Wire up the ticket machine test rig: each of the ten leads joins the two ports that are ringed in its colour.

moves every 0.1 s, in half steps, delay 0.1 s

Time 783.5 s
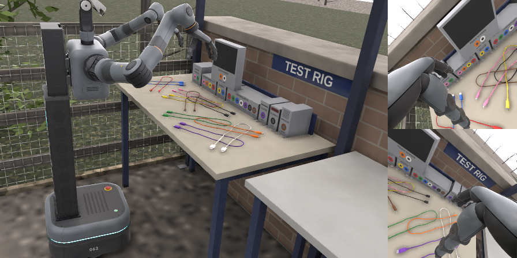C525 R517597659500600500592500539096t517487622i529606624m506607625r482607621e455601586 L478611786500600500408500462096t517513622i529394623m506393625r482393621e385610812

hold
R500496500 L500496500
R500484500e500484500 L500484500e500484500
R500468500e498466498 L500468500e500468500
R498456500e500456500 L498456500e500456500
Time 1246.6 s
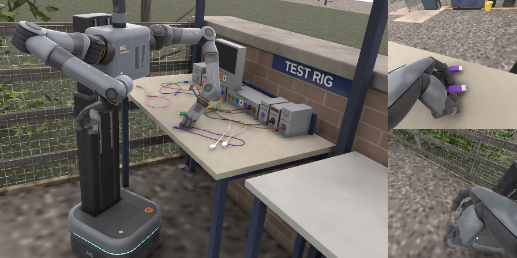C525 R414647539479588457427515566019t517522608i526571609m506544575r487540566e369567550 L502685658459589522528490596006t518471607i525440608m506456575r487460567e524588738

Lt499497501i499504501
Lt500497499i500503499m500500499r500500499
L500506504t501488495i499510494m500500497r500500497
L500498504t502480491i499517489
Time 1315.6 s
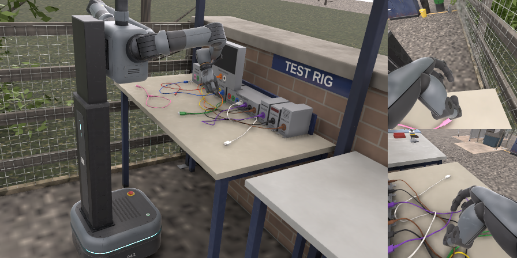C525 R544653699552585493473509404017t518523608i526569609m506544575r487540567e530570654 L410647799478588541571485569018t517478608i526430609m506456575r487460567e365566787

hold
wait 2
B500500505
B501500513
B501500524
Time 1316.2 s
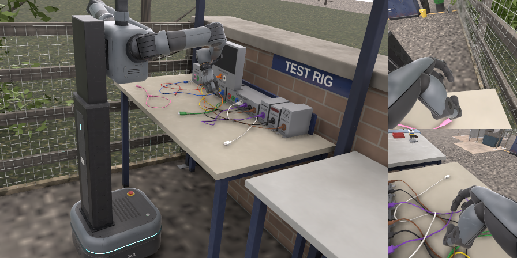C525 R544653700552585494474509404017t518523608i526569609m506544575r487540567e530570656 L409647799478588541570485570018t517478608i526430609m506456575r487460567e364566786

B501500533
R498498504 L496500502 B502500541
B503500548
R500500502 B503500556
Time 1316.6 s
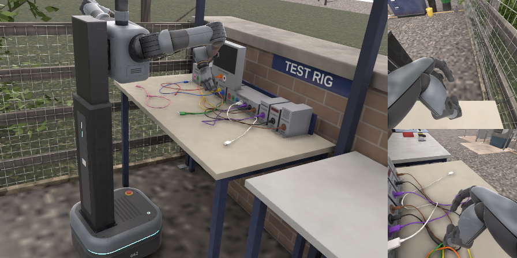C525 R541653715552585499484509402017t518523608i526569609m506544575r487540567e532570671 L396647798473588539562485577018t517478608i526430609m506456575r487460567e350566780

B503500562
B503500567
B503500572
B504500576
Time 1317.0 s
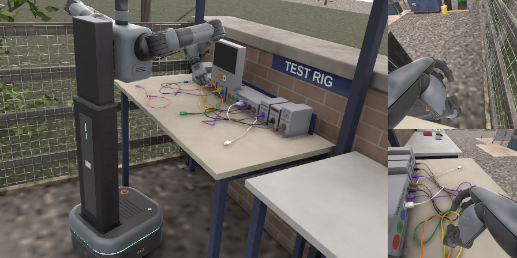C525 R531653740551585509503509400017t518523608i526569609m506544575r487540567e530570696 L373647794466588533547485587018t517478608i526430609m506456575r487460567e330566766

L498500498 B504500579
B504500581
B504500582
R498500500 B504500581
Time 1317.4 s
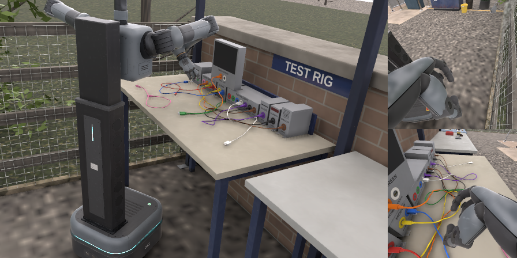C525 R514653764548585520524509403017t518523608i526569609m506544575r487540567e524570717 L348647784460588525527485595018t517478608i526430609m506456575r487460567e315566750

B504500579
B504500577
L500500500 B503500573
B503500568
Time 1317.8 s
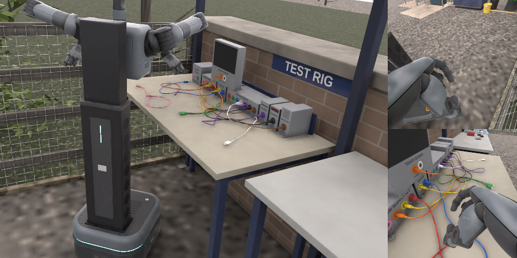C525 R486653789541585532549509413017t518523608i526569609m506544575r487540567e506570750 L321647763455588514501485599018t517478608i526430609m506456575r487460567e297566720

R502498498 B503500562
B503500555
B503500548
B502500540
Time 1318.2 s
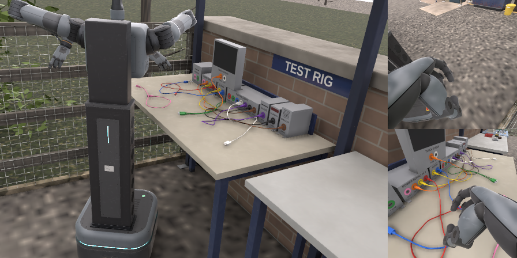C525 R464653801535585539564509424017t518523608i526569609m506544575r487540567e492570765 L306647746453588505483485597018t517478608i526430609m506456575r487460567e291566700

B501500532
R502500498 L502498500 B501500522
B501500513
R504500498 L504500502
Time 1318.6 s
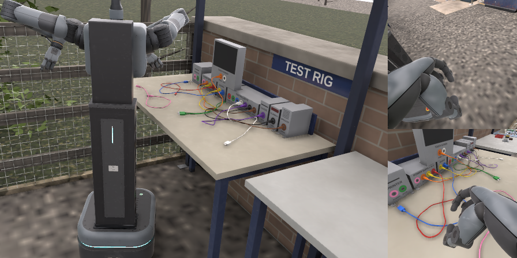C525 R454653805531585542570509430017t518523608i526569609m506544575r487540567e486570771 L301647737453588501474485596018t517478608i526430609m506456575r487460567e290566692

R504500500498502500500
hold
R500500500500500500500
hold
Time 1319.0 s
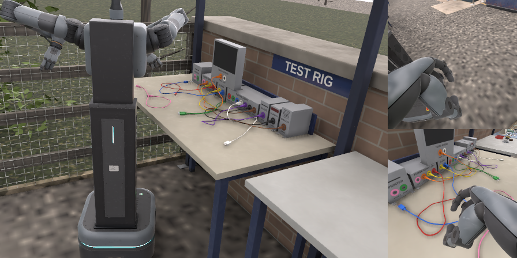C525 R453653806531586541570508430017t518523608i526569609m506544575r487540567e485570771 L301647737453588501474485595018t517478608i526430609m506456575r487460567e290566691

hold
hold
R506502505500508502500
R513504511498518502500
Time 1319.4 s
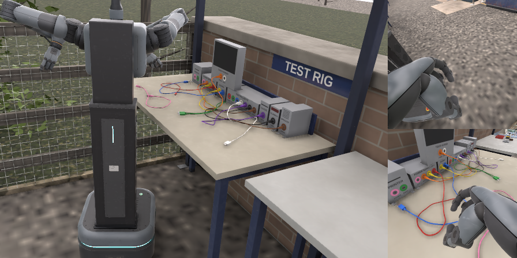C525 R453653806532585541570508429017t518523608i526569609m506544575r487540567e486571771 L301647736453588501474485595018t517478608i526430609m506456575r487460567e290566691

R525512527496528502500
R538524542496536502500
R554536554496536502500
R566544560498532504500
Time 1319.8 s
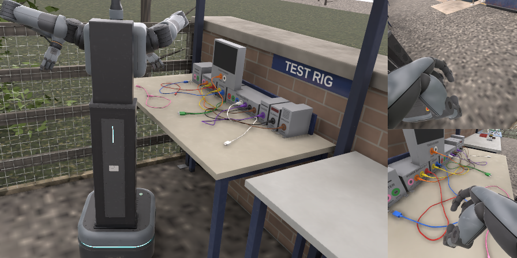C525 R460657812539587530552507415017t518523608i526569609m506544575r487540567e485577772 L301647736453588501474485595018t517478608i526430609m506456575r487460567e290566691

R574548560500526502500
R578550557500518502500
R579550551500512502500
R577548547500508502500
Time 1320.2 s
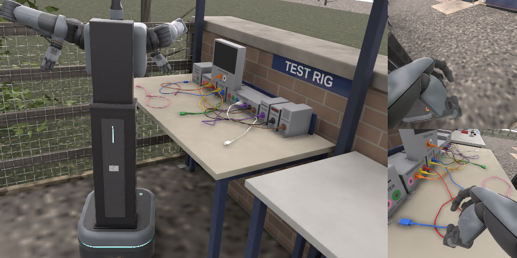C525 R477667825542588521535506406017t518523608i526569609m506544575r487540567e484588773 L301647737453588501474485595018t517478608i526430609m506456575r487460567e290566691

R570544540
R559536533
R544526525
R529516515
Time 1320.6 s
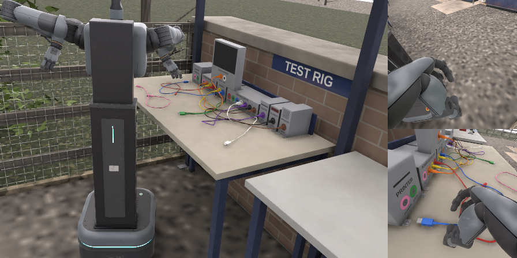C525 R492676833542589519532505405017t518523608i526569609m506544575r487540567e480598773 L301647737453588501474485595018t517478608i526430609m506456575r487460567e290566691

R513508507
hold
hold
hold
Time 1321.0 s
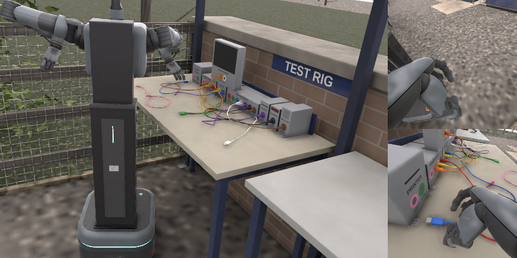C525 R494678834542588520533506406017t518523608i526569609m506544575r487540567e479599773 L301647736453588501474485595018t517478608i526430609m506456575r487460567e290566691

Rt500501500i500499500
R504502502
R508502505
R510504505502502500500
R510504505
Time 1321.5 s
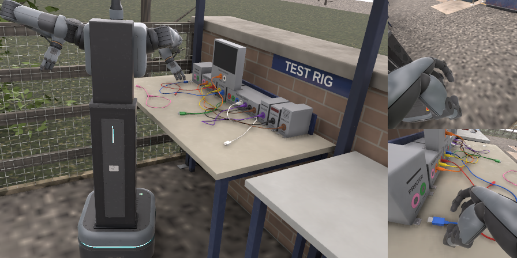C525 R495678835542588520532506406016t518524608i526569609m506544575r487540567e478601773 L301647736453588501474485595018t517478608i526430609m506456575r487460567e290566691

R508506503500502498500
R508506503500502498500
R508506505500502500500
R508506505500502500500
